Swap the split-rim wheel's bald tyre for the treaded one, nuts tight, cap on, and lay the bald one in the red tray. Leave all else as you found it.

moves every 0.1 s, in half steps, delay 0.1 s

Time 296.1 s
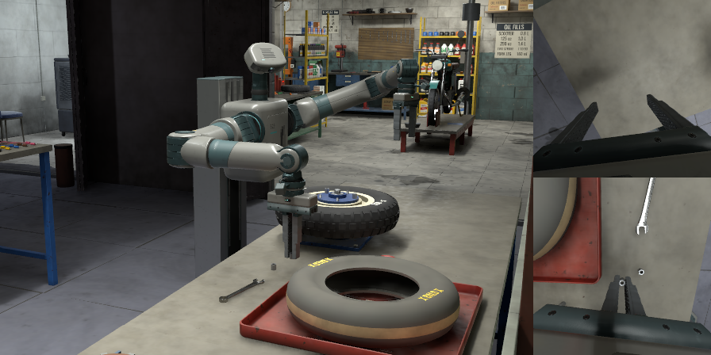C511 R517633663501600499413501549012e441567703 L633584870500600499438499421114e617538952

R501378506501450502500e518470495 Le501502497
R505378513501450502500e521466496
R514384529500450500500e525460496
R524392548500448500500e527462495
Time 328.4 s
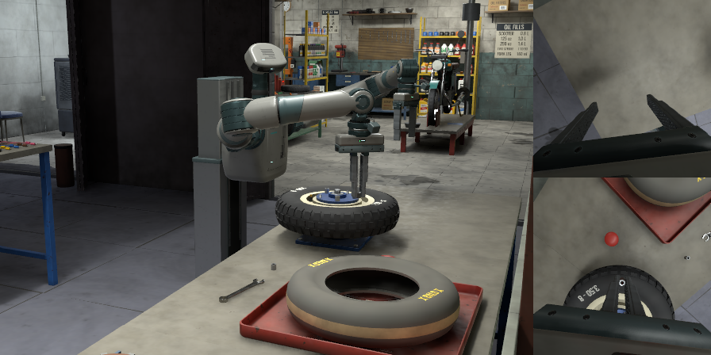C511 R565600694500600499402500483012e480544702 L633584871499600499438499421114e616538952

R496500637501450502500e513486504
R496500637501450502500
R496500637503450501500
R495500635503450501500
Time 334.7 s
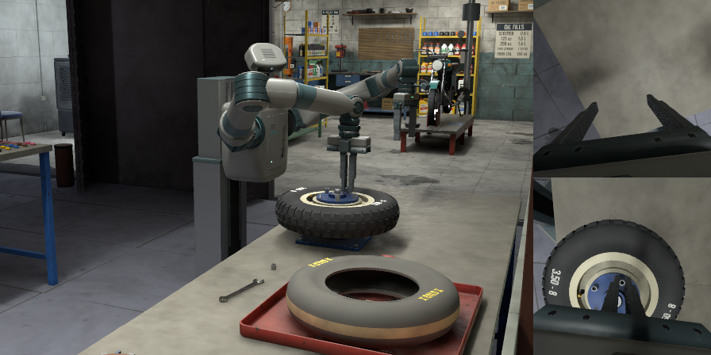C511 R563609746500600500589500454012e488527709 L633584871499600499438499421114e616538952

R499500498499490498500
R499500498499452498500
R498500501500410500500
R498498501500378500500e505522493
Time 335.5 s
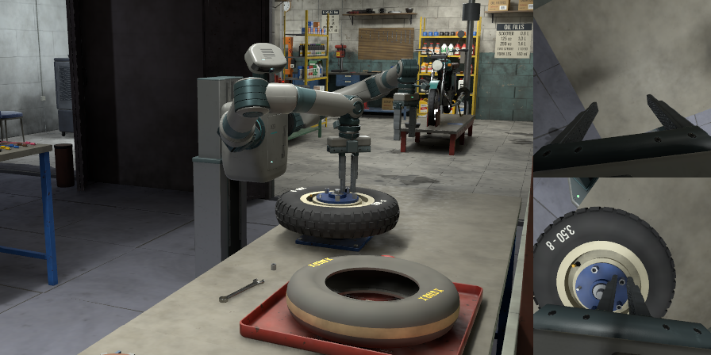C511 R563609746500600500596500528022e488532707 L633584871500600499438499421114e616538952

R498498501500352500500
R498498501498352501500e508520494
R499498503499352498500
R498498501499354498500e504516495
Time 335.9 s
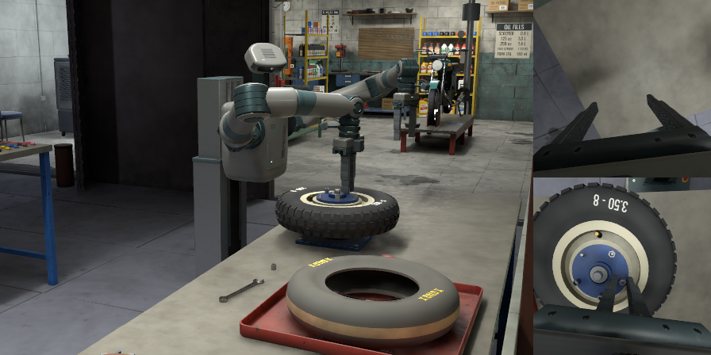C511 R563609746500600500547500588022e489535706 L633584871500600499438499421114e616538952

R498500501500354500500
R498498501500354500500
R498498501500352500500e505514497
R498498501500352500500
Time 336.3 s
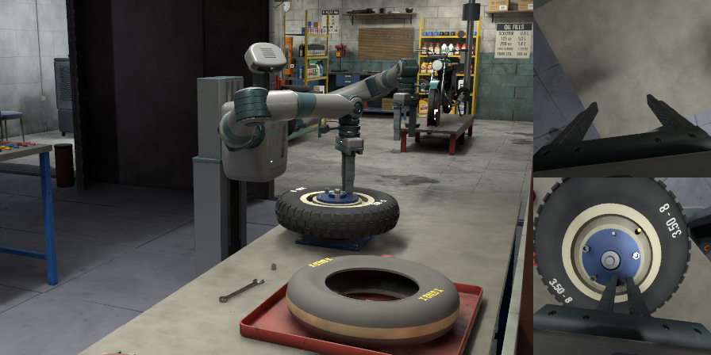C511 R563609746500600500470500595022e489538705 L633584871500600499438499421114e616538952

R498498501498352501500
R499498503498354501500
R499500503498354501500e507514496
R498498501500354500500
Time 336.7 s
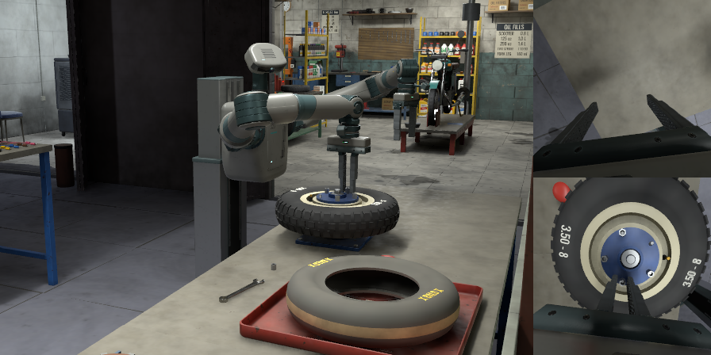C511 R563609746500600500415500553022e489540704 L633584871500600499438499421114e616538952

R498498501500352500500
R498498501500352500500e505516497
R498498501500352500500
R498498501498354501500
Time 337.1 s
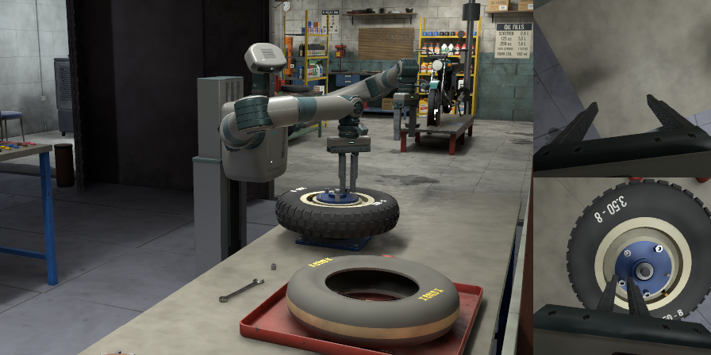C511 R563609746501600500406500466022e489543703 L633584871500600499438499421114e616538952

R498498501498354501500e505512497
R498498501500354500500
R498500501500360500500
R498498501500396500500
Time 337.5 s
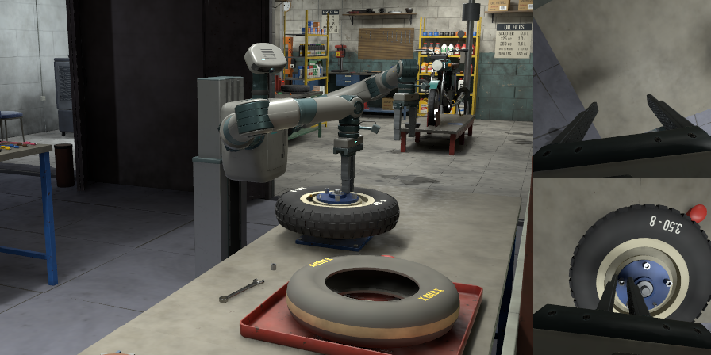C511 R563609746500600500458500409022e490545703 L633584871500600499438499421114e616538952

R498498501500438500478
R498498501500472500500
R500498500497496499500e503494501
R499498498499540498500e501492502
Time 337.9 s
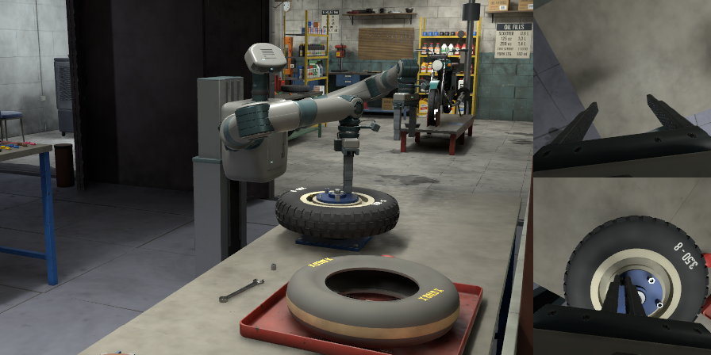C511 R563609746500600500503500400012e490547702 L633584871500600499438499421114e616538952

R500498500500586500500
R500498500500624500500e502486504
R497498499500642500500
R497498499500648500500e500482504
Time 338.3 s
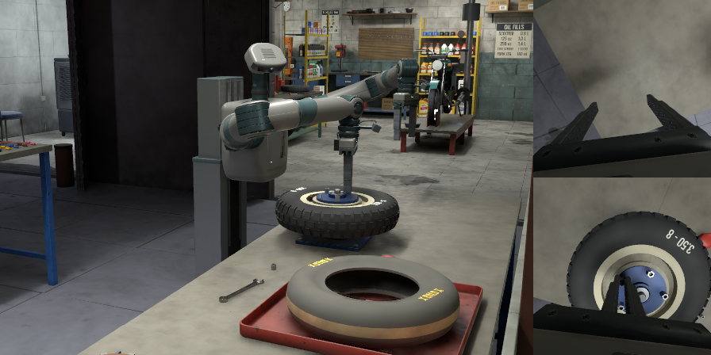C511 R563609746500600500470500405012e490546703 L633584871500600499438499421114e616538952

R497498499500650500500
R497498499500650500500
R500498500500650500500e499484503
R500498500500650500500
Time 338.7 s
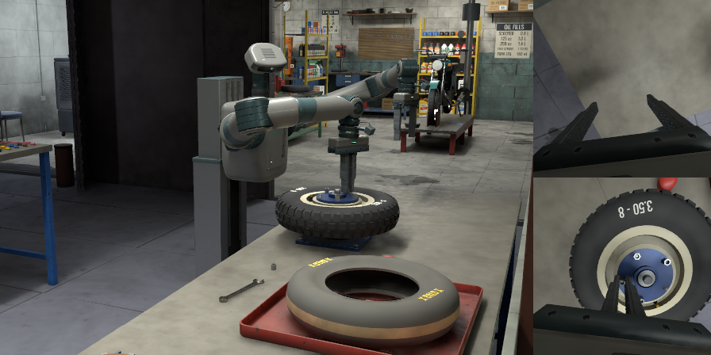C511 R563609746500600500416500446012e490543703 L633584871499600499438499421114e616538952

R500498500500650500500e503482505
R500498500500650500500
R499498498499650498500e498480505
R499498498499650498500
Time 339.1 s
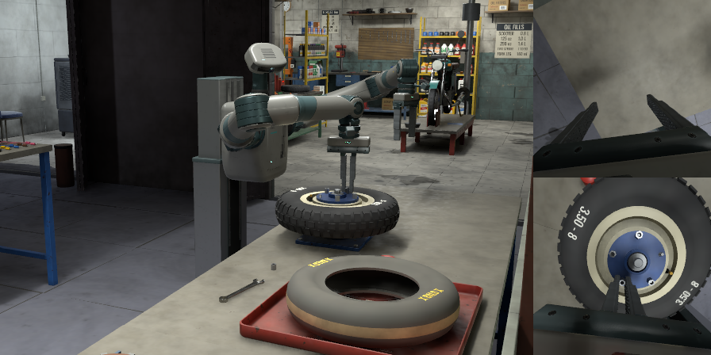C511 R563609746500600500403500523012e489541704 L633584871500600499438499421114e616538952

R499498498499650498500
R499498498500650500500e501480506
R500498500499650498500
R500498500499652498500
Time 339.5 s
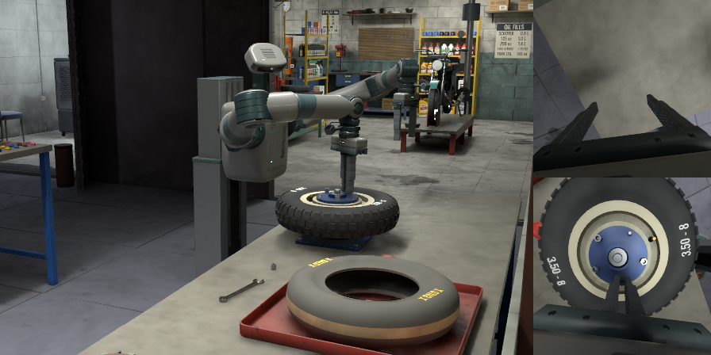C511 R563609746500600500458500591012e489538704 L633584871499600499438499421114e616538952

R500498500499652498500e498480505
R499498498499650498500
R499498498499650498500e500476509
R499498498499650498500
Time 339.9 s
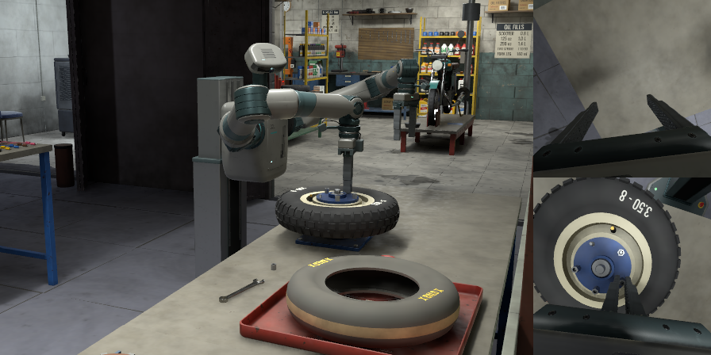C511 R563609746500600500527500596012e489535705 L633584871500600499438499421114e616538952

R499498498499650498500
R499498498500650500500e502476508
R499498498500650500500
R499498498500650500500
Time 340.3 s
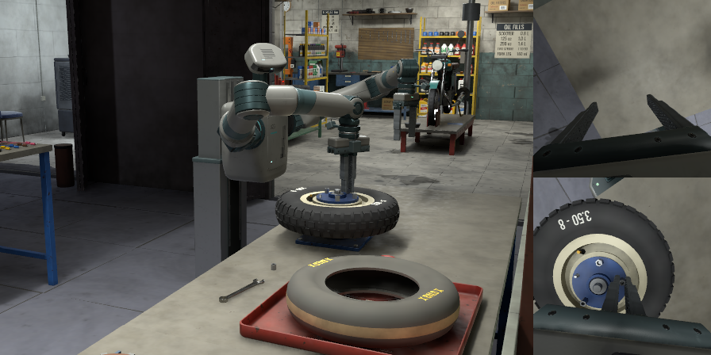C511 R563609746500600500592500538012e488532706 L633584871499600499438499421114e616538952

R499498498500642500500e501474511
R499498498500604500500
R499498498500562500500
hold
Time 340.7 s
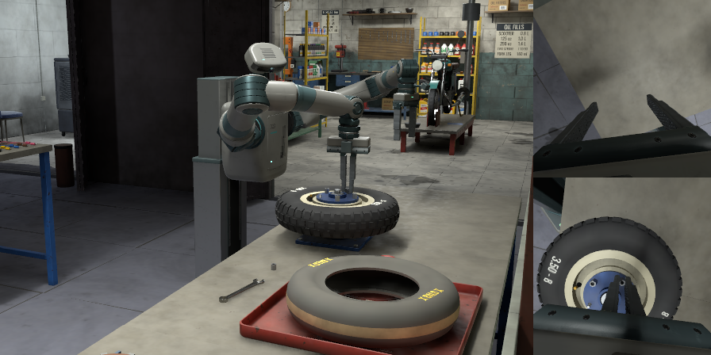C511 R563609746500600500596500471012e488528708 L633584871499600499438499421114e616538952

hold
hold
hold
R498498501500500500500
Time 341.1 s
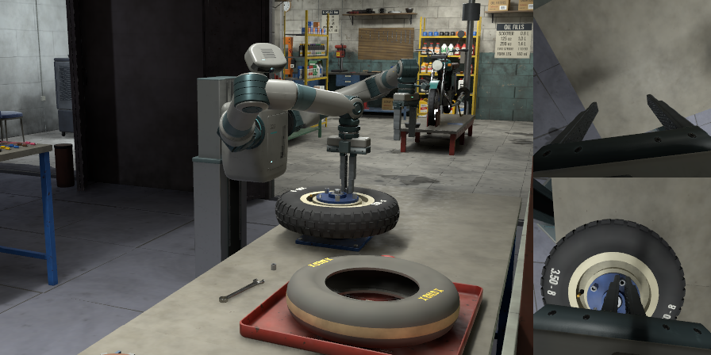C511 R563609746500600500589500454012e488528708 L633584871500600499438499421114e616538952

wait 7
R498498501500500500510
hold
R500498500500492500500
R500498500500454500500
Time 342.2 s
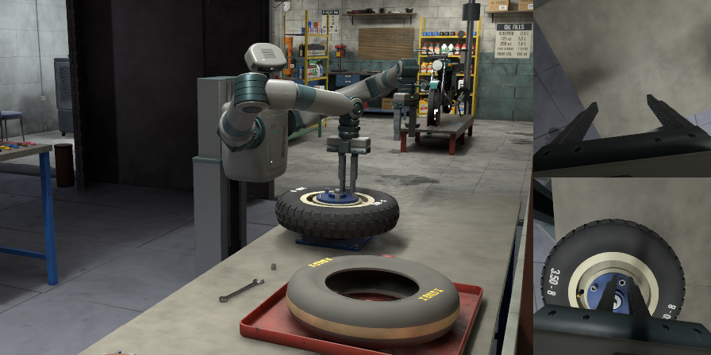C511 R563609746500600500589500454022e488528708 L633584871500600499438499421114e616538952

R498498501500412500500
R498498501498378501500e504520491
R498498501497362499500
R498498501499356498500e504520494
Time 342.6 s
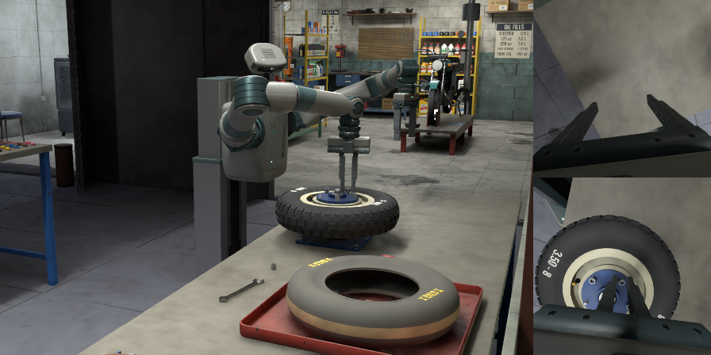C511 R564609746500600500599500489022e488530707 L633584871500600499438499421114e616538952

R498498501500354500500
R498498501500354500500
R498498501500352500500e505520493
R498500501500352500500
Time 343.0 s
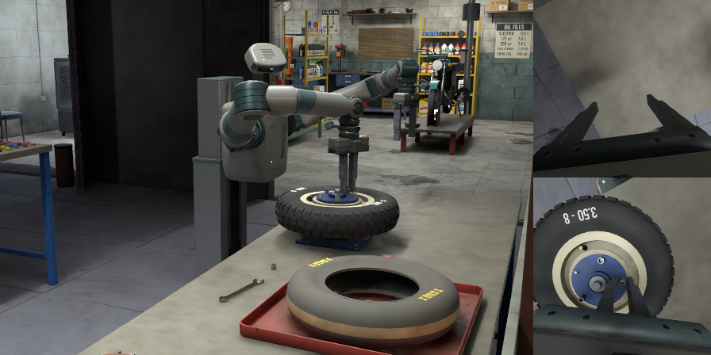C511 R564609746500600500578500563022e488533706 L633584871500600499438499421114e616538952

R498500501500352500500
R498498501500354500500e504516495
R498498501498354501500
R498498501499354498500
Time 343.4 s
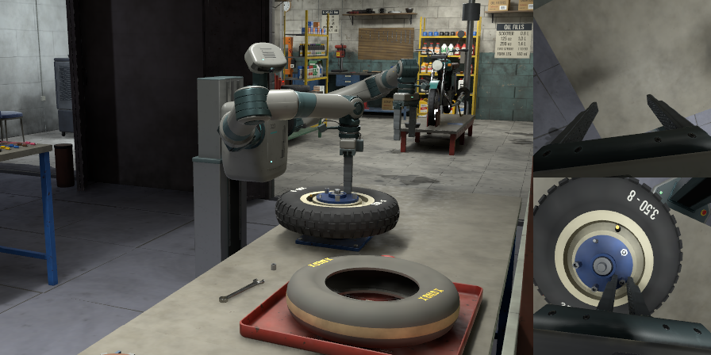C511 R563609746500600500509500600022e489537705 L633584871500600499438499421114e616538952

R498498501499352498500e504518495
R498498501500352500500
R498498501498352501500
R499498503498354501500e507516496
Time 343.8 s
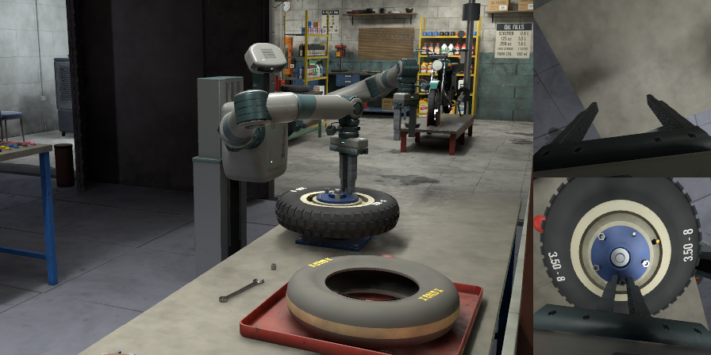C511 R563609746501600500443500582022e489539704 L633584871500600499438499421114e616538952

R498500501500354500500
R498498501500354500500e504510498
R498498501500352500500
R498498501498352501500
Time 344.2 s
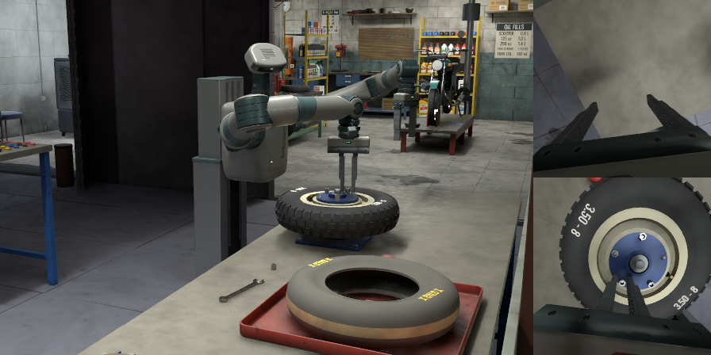C511 R563609746500600500400500506022e489542703 L633584871499600499438499421114e616538952

R498498501498352501500
R498500501498354501500e508514498
R498498501500354500500
R498498501500354500500
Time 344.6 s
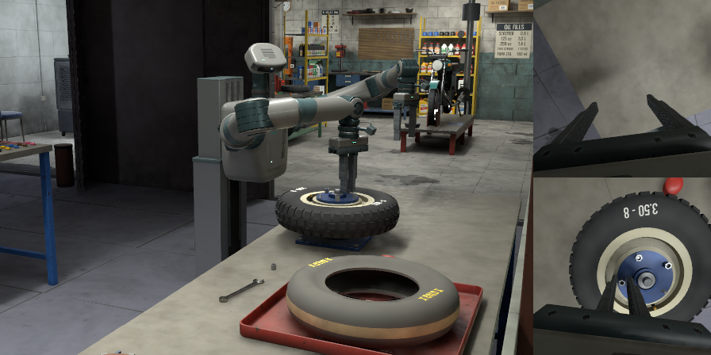C511 R563609746500600500427500432022e490544703 L633584871500600499438499421114e616538952

R498498501500360500500e506510499
R498498501500396500500
R498498501498438501478
hold
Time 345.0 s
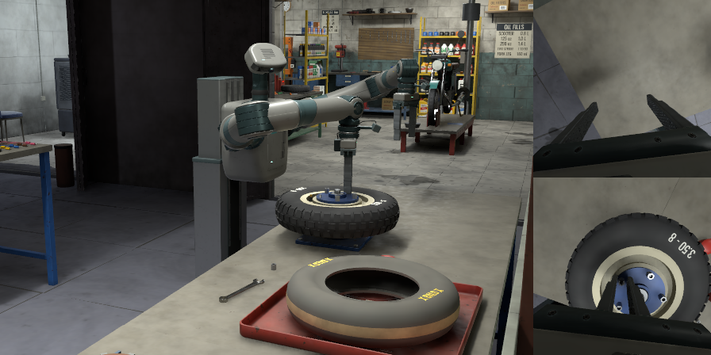C511 R563609746500600500492500400022e490546703 L633584871500600499438499421114e616538952

R498498501500496500500
R497498499500540500500
R497498499500586500500
R497498499500622500500e502488504
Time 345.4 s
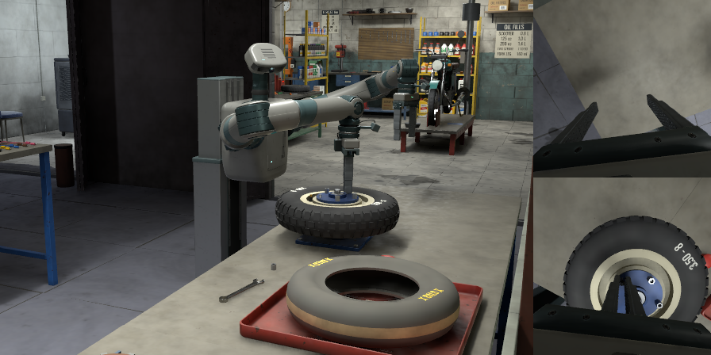C511 R563609746500600500499500400012e490546703 L633584871500600499438499421114e616538952

R498498501500640500500
R498498501500648500500
R498498501500650500500e502486504
R498498501500650500500
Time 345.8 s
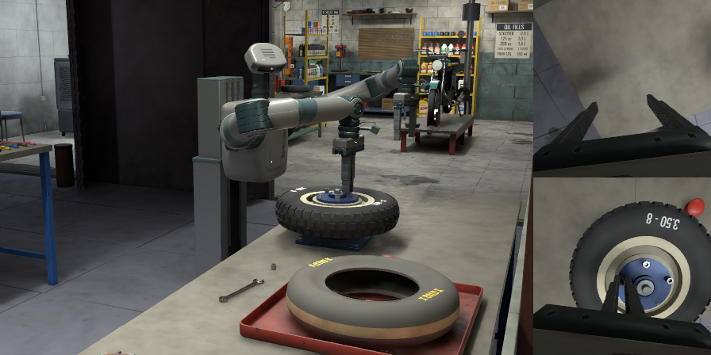C511 R563609746500600500444500417012e490545703 L633584871499600499438499421114e616538952

R498498501500648500500e500482504
R498498501500648500500
R498498501500648500500
R498498501500648500500e500482504
